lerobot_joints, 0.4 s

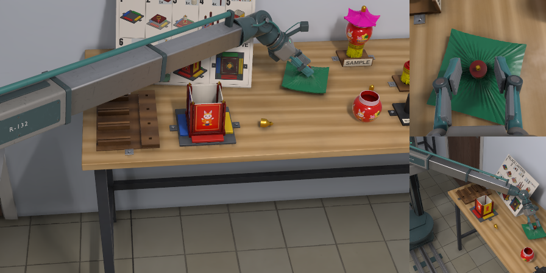R joints -38 82 278 278 -40 -50 -121, 1009 616 59, 74 -4 -67, -5 -100 0, 46. Torso joints 662. Base. Camera 458 -1062 1284, 11 74 -66, 99 -11 3
{"j1.pos": -38.3, "j2.pos": 82.1, "j3.pos": 278.3, "j4.pos": 278.3, "j5.pos": -39.7, "j6.pos": -49.8, "j7.pos": -121.1, "grip.pos": 48, "t1.pos": 661.6, "forward.pos": 0.0, "left.pos": 0.0, "turn_left.pos": 0.0}

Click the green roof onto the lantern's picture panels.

{"j1.pos": -38.3, "j2.pos": 82.1, "j3.pos": 278.3, "j4.pos": 278.3, "j5.pos": -39.7, "j6.pos": -49.9, "j7.pos": -121.1, "grip.pos": 13, "t1.pos": 661.6, "forward.pos": -0.2, "left.pos": 0.0, "turn_left.pos": 0.0}
